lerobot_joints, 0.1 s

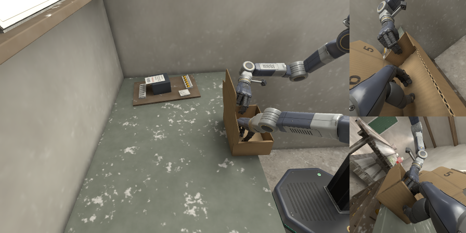R joints 52 41 -60 76 100 -70 -94, 541 -131 899, 37 46 -81, 0 87 49, 11, tips 16 39 121, 24 64 125, 10 65 125, -10 43 56, -22 42 51. L joints 25 89 -116 74 -56 28 120, 562 24 869, 24 -1 -97, -11 99 -4, 24, tips 15 -27 124, 24 -66 125, 6 -66 125, -10 -40 67, -22 -39 59. Torso joints 573. Base. Camera 793 697 1575, 7 -77 -64, -100 -2 -9
{"right_j1.pos": 51.7, "right_j2.pos": 40.9, "right_j3.pos": -59.8, "right_j4.pos": 75.8, "right_j5.pos": 99.9, "right_j6.pos": -70.1, "right_j7.pos": -93.8, "right_grip.pos": 11, "right_thumb_x.pos": 15.6, "right_thumb_y.pos": 39.1, "right_thumb_z.pos": 121.4, "right_index_x.pos": 23.8, "right_index_y.pos": 64.2, "right_index_z.pos": 125.2, "right_middle_x.pos": 10.5, "right_middle_y.pos": 65.3, "right_middle_z.pos": 125.4, "right_ring_x.pos": -9.7, "right_ring_y.pos": 42.8, "right_ring_z.pos": 56.2, "right_little_x.pos": -21.8, "right_little_y.pos": 42.2, "right_little_z.pos": 50.8, "left_j1.pos": 25.1, "left_j2.pos": 89.4, "left_j3.pos": -115.8, "left_j4.pos": 74.1, "left_j5.pos": -56.1, "left_j6.pos": 27.9, "left_j7.pos": 119.9, "left_grip.pos": 25, "left_thumb_x.pos": 15.3, "left_thumb_y.pos": -27.0, "left_thumb_z.pos": 124.3, "left_index_x.pos": 24.0, "left_index_y.pos": -66.2, "left_index_z.pos": 125.3, "left_middle_x.pos": 6.4, "left_middle_y.pos": -66.4, "left_middle_z.pos": 125.4, "left_ring_x.pos": -10.3, "left_ring_y.pos": -40.3, "left_ring_z.pos": 66.8, "left_little_x.pos": -21.7, "left_little_y.pos": -39.0, "left_little_z.pos": 59.1, "t1.pos": 572.7, "forward.pos": 0.0, "left.pos": 0.0, "turn_left.pos": 0.0}

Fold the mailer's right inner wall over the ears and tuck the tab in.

{"right_j1.pos": 52.0, "right_j2.pos": 42.4, "right_j3.pos": -61.3, "right_j4.pos": 78.6, "right_j5.pos": 95.6, "right_j6.pos": -69.1, "right_j7.pos": -89.8, "right_grip.pos": 0, "right_thumb_x.pos": 19.4, "right_thumb_y.pos": 68.0, "right_thumb_z.pos": 105.8, "right_index_x.pos": 21.0, "right_index_y.pos": 46.6, "right_index_z.pos": 118.4, "right_middle_x.pos": 5.2, "right_middle_y.pos": 42.6, "right_middle_z.pos": 112.7, "right_ring_x.pos": -9.8, "right_ring_y.pos": 42.9, "right_ring_z.pos": 56.1, "right_little_x.pos": -21.4, "right_little_y.pos": 41.8, "right_little_z.pos": 51.2, "left_j1.pos": 24.6, "left_j2.pos": 89.1, "left_j3.pos": -116.8, "left_j4.pos": 73.7, "left_j5.pos": -56.7, "left_j6.pos": 28.0, "left_j7.pos": 120.0, "left_grip.pos": 26, "left_thumb_x.pos": 15.6, "left_thumb_y.pos": -27.1, "left_thumb_z.pos": 124.3, "left_index_x.pos": 24.0, "left_index_y.pos": -67.2, "left_index_z.pos": 126.3, "left_middle_x.pos": 5.9, "left_middle_y.pos": -66.7, "left_middle_z.pos": 125.4, "left_ring_x.pos": -10.4, "left_ring_y.pos": -40.4, "left_ring_z.pos": 66.6, "left_little_x.pos": -21.5, "left_little_y.pos": -39.0, "left_little_z.pos": 59.1, "t1.pos": 572.2, "forward.pos": 0.0, "left.pos": 0.0, "turn_left.pos": 0.0}
